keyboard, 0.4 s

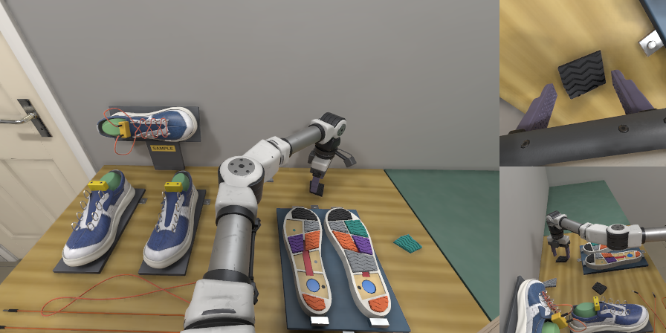R 242 538 591, 0 100 0, -50 0 -86, 73. Base. Camera 1372, 0 62 78, 100 0 0

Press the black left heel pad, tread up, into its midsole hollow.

> a1 f8
